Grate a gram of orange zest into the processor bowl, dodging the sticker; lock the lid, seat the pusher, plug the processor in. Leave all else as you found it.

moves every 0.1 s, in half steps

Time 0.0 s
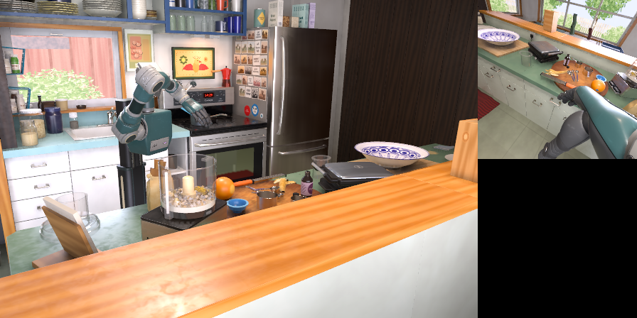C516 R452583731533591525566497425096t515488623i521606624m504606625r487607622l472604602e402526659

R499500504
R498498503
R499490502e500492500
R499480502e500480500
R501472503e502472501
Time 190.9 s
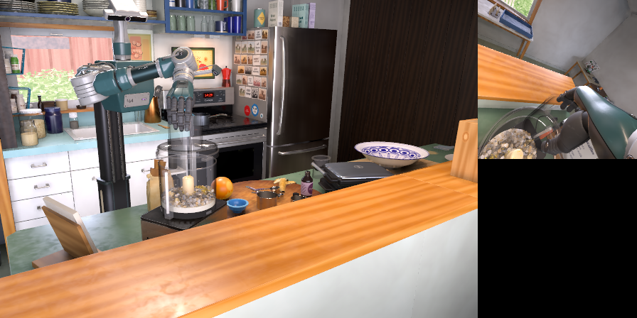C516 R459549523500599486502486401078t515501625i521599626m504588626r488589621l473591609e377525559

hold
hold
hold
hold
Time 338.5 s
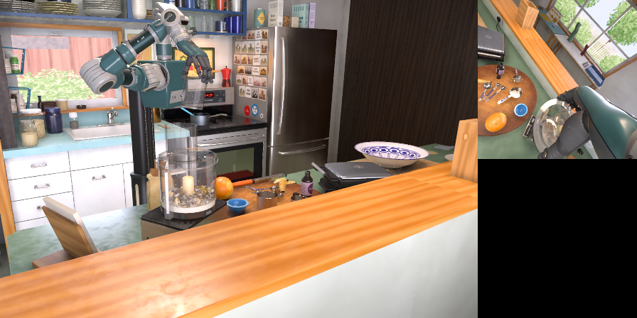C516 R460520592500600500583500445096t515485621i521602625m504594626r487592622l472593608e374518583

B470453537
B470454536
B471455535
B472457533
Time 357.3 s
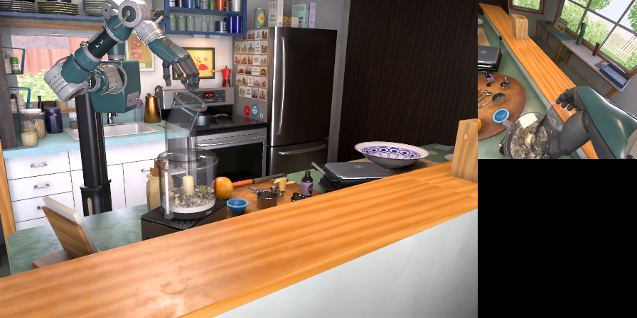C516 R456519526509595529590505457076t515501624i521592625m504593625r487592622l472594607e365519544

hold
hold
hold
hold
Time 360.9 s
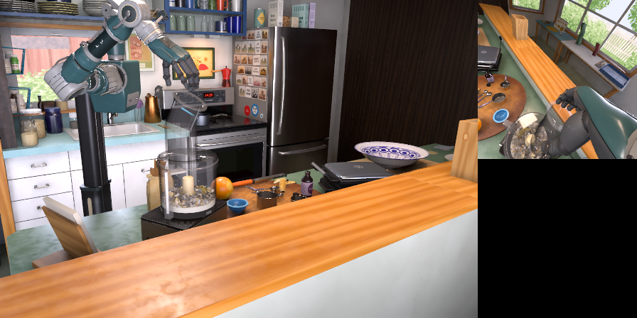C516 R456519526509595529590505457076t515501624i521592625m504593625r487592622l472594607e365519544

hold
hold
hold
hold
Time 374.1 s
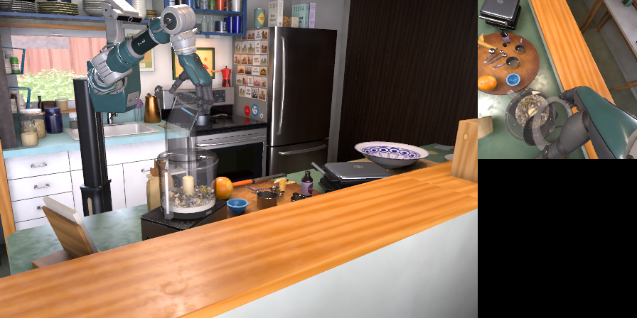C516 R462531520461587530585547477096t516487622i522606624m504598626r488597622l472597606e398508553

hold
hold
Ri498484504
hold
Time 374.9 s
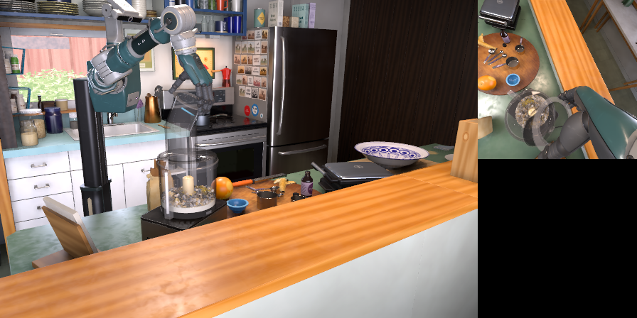C516 R462531520461587530586547477096t515486622i522606624m504598626r488597622l472597606e398508553

hold
hold
hold
hold
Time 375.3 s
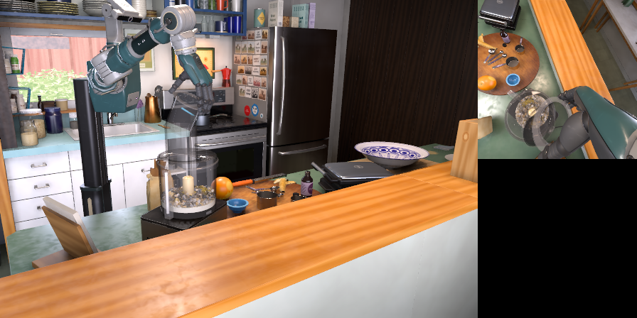C516 R462531520461587530586547477096t515486622i522606624m504598626r488597622l472597606e398508553

hold
hold
hold
hold
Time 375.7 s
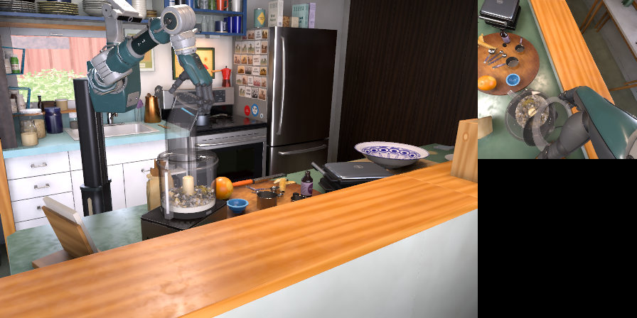C516 R462531520461587530586547477096t515486622i522606624m504598626r488597622l472597606e398508553

Rt499513501
hold
hold
hold
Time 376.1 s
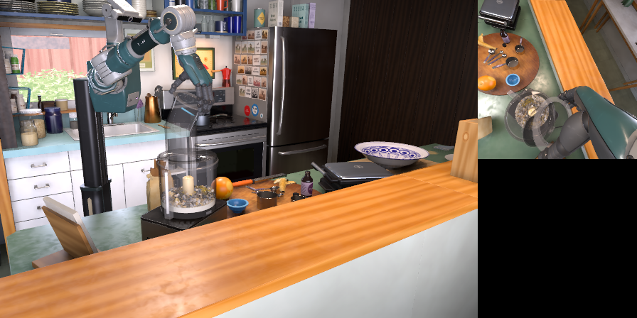C516 R462531520461587530586546477096t515487622i522606624m504598626r488597622l472597606e397508553

hold
hold
hold
hold
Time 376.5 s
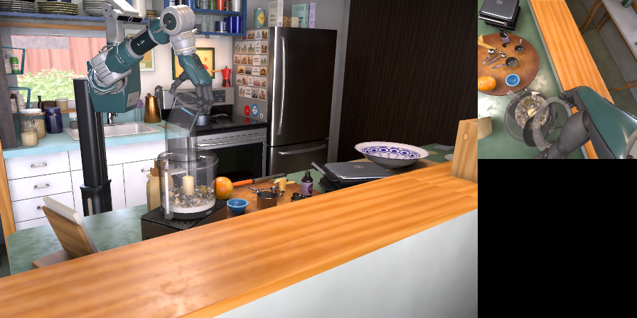C516 R462531520461587530586546477096t515487622i522606624m504598626r488597622l472597606e397508552

hold
hold
hold
Rt498511502
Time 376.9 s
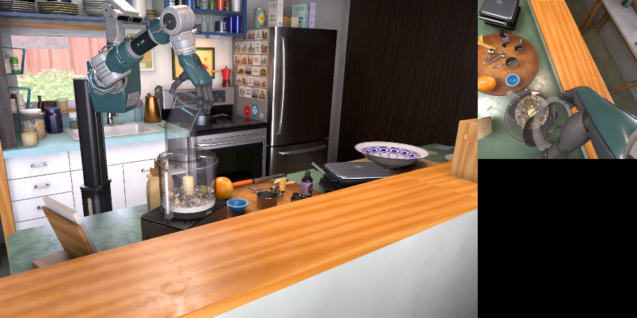C516 R462531520461587530586546477096t515487622i522606624m504598626r488597622l472597606e397508552

hold
hold
Ri498483504
hold
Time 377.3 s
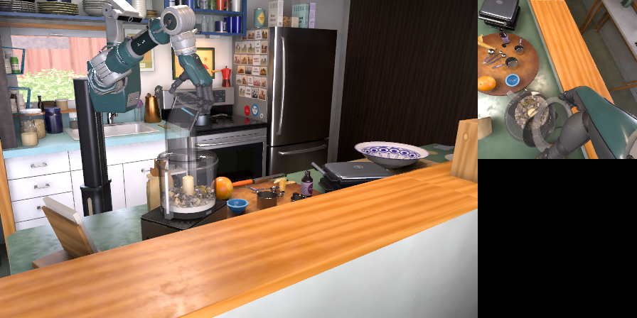C516 R462531520461587530586546477096t515486621i522605625m504597626r488597622l472597606e397508552

hold
Ri498485504m501497500
hold
hold
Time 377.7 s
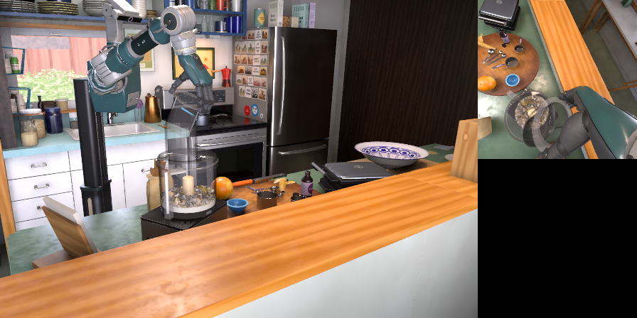C516 R462531520461587530586546477096t515486622i522604625m504597626r488597622l472597606e397508552

hold
Rt499512502i498483504
hold
hold
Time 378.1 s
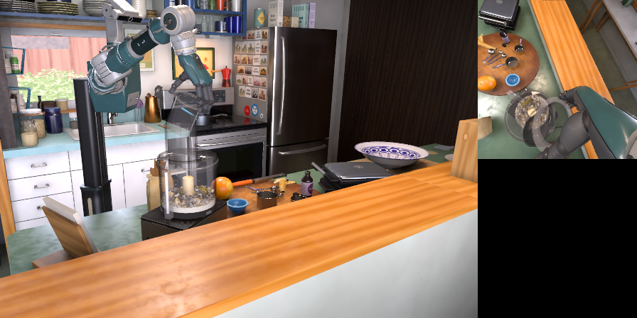C516 R462531520461587530586546477096t515486622i522605625m504598626r488597622l472597606e397508553

hold
hold
hold
hold
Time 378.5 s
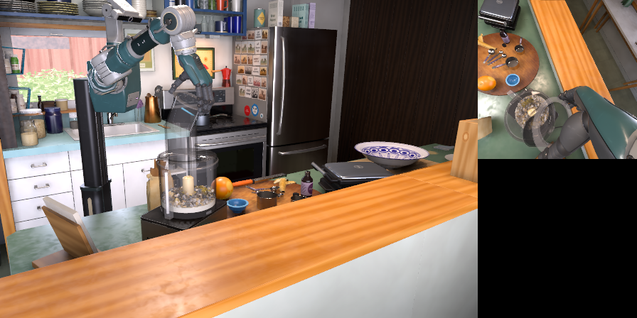C516 R462531520461587530586546477096t515486622i522605625m504598626r488597622l472597606e397508553

hold
hold
hold
hold
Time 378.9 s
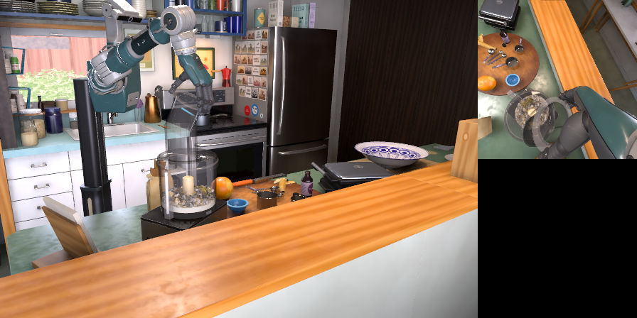C516 R462531520461587530586546477096t515486622i522605625m504598626r488597622l472597606e397508553

hold
hold
hold
hold
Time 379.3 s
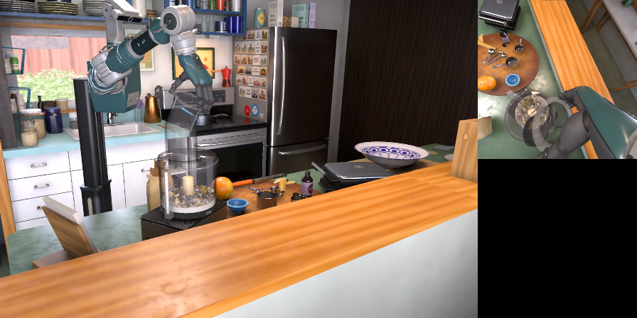C516 R462531520461587530586546477096t515486622i522605625m504598626r488597622l472597606e397508553

Rt500511502m501495501
hold
hold
hold
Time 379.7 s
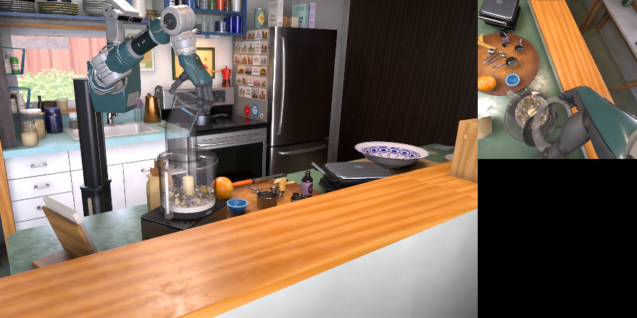C516 R462531520461587530586546477096t515486622i522605625m504597626r488597622l472597606e397508553

hold
hold
hold
hold
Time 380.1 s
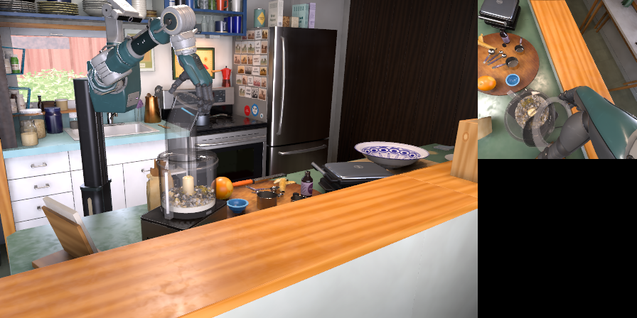C516 R462531520461587530586546477096t515486622i522605625m504597626r488597622l472597606e397508553

hold
hold
hold
hold
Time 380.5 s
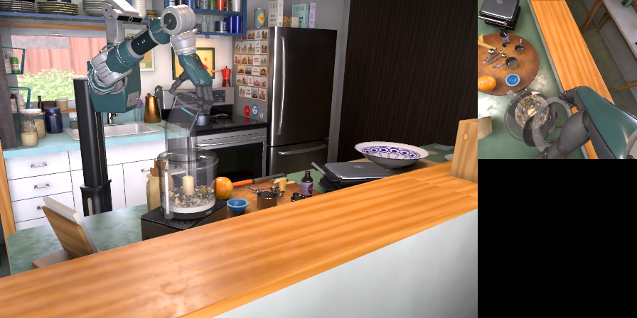C516 R462531520461587530586546477096t515486622i522605625m504597626r488597622l472597606e397508553

hold
hold
hold
hold
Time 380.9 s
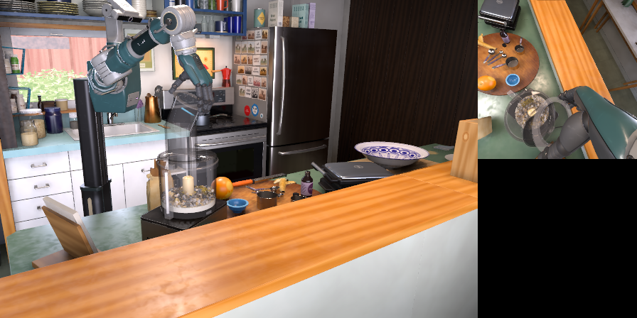C516 R462531520461587530586546477096t515486622i522605625m504597626r488597622l472597606e397508553

hold
hold
hold
hold
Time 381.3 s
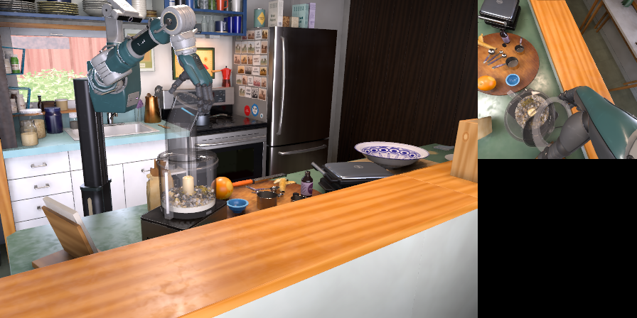C516 R462531520461587530586546477096t515486622i522605625m504597626r488597622l472597606e397508553

hold
hold
hold
hold
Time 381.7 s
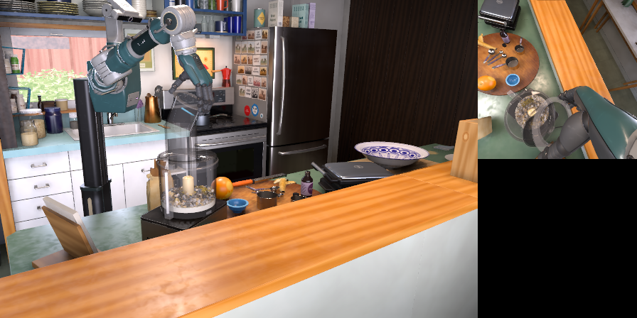C516 R462531520461587530586546477096t515486622i522605625m504597626r488597622l472597606e397508553

hold
hold
hold
Ri498482504m501496500
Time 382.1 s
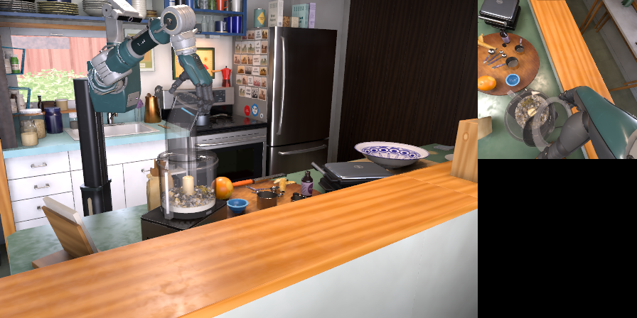C516 R462531520461587530586546477096t515486622i522605625m504597626r488597622l472597606e397508553

hold
R494500506498500499500
R493496507496500492500
R489490509493498486500
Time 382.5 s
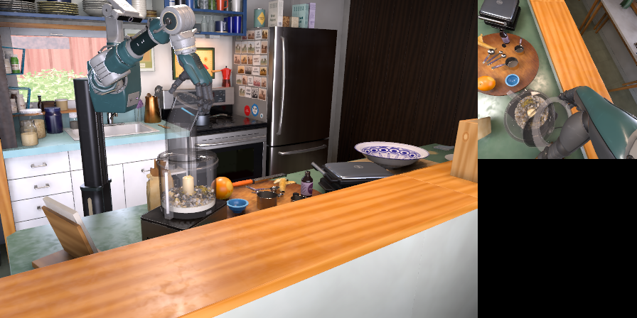C516 R462531520463588529587544477096t515486622i521604625m504598626r488597622l472597606e395509551

R485484512491498482500
R484482513489498481500
R483484515488500478500
R483488515488500478500
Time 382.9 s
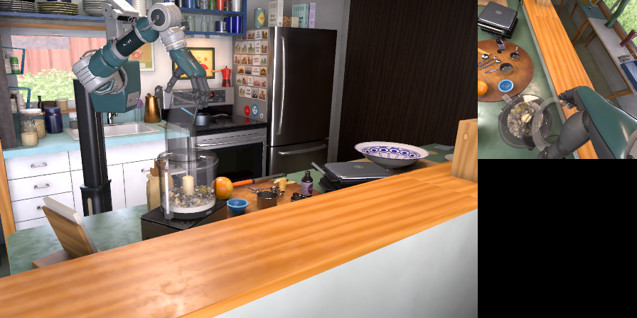C516 R460528521476595520592529475096t516486622i521604625m504598626r488597622l472597606e383513547

R481490514490498479500
R481494514490498479500
R481496514490498479500
R481498514489498481500
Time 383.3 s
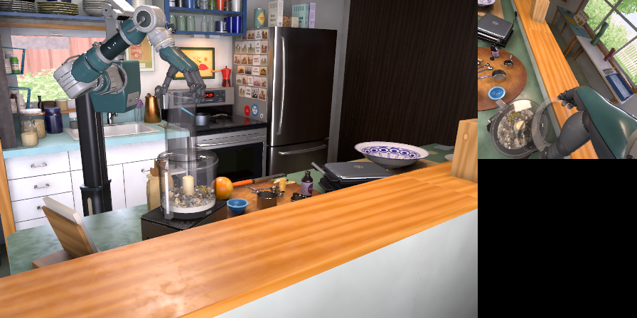C516 R457527523491599512596512474096t516486622i521604625m504598626r488597622l472597606e370518544

R481498514491498482500
R485502512494498484500t498511501i498482504
R490508508497500491500
R495514504
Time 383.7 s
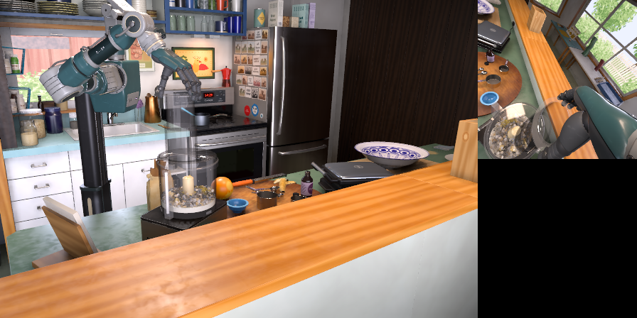C516 R454528524502600506597499474096t515487622i521605625m504598626r488597622l472597606e361521544

R498516503
R498518503
R495518504
R493514503
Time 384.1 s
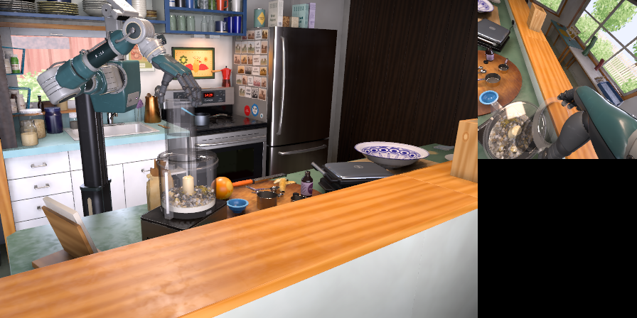C516 R455531524502600506597500474096t515487622i521605625m504598626r488597622l472597606e359522544

R495506504
hold
R499498504
hold
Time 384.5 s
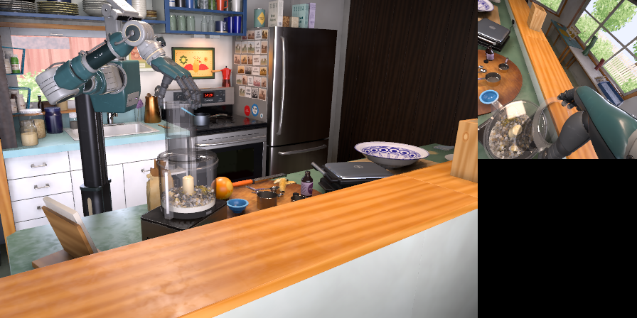C516 R454533524502600506597499474096t515487622i521605625m504598626r488597622l472597606e358522544

hold
hold
hold
hold
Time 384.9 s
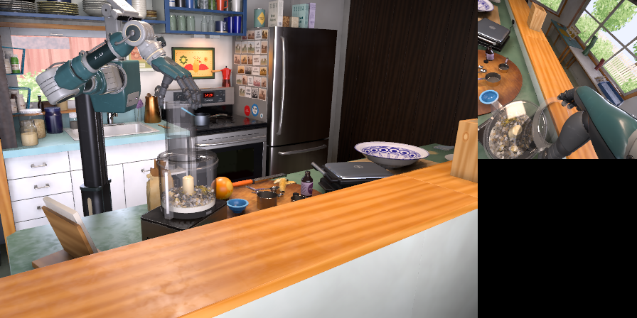C516 R454533524502600506597500474096t515487622i521605625m504598626r488597622l472597606e358522544

hold
hold
hold
hold
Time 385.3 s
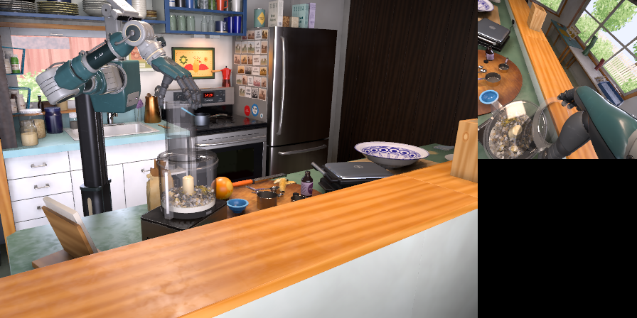C516 R454533524502600506597499474096t515487622i521605625m504598626r488597622l472597606e358522544

hold
hold
hold
hold
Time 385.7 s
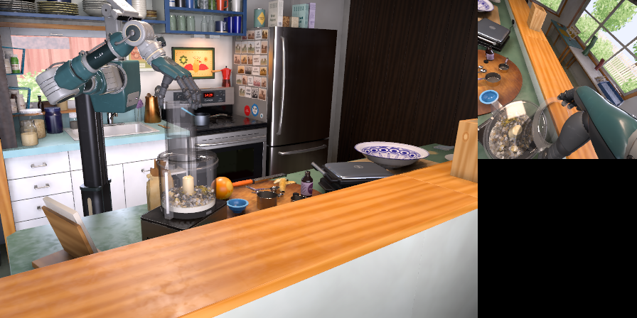C516 R454533524502600506597499474096t515487622i521605625m504598626r488597622l472597606e358522544

hold
hold
hold
hold
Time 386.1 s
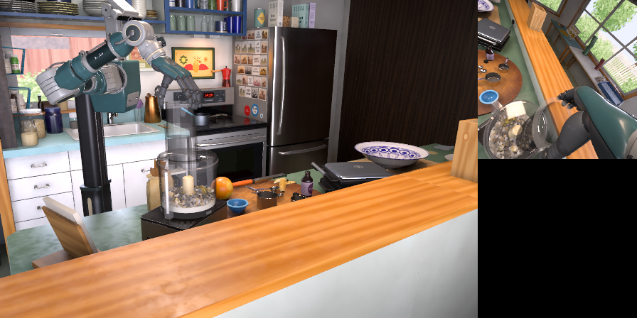C516 R454533524502600506597499474096t515487622i521605625m504598626r488597622l472597606e358522544

hold
hold
hold
Rt497510501i499481504m502495500
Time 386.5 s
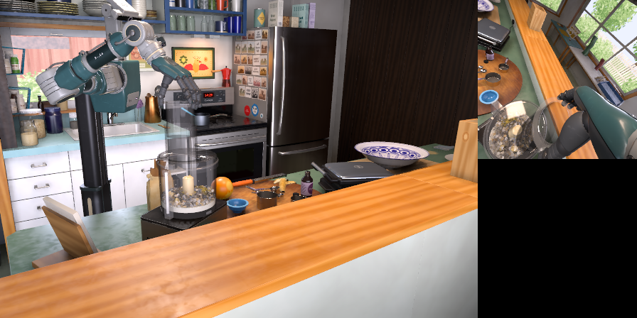C516 R454533524502600506597499474096t515487622i521605625m504598626r488597622l472597606e358522544

hold
hold
hold
hold
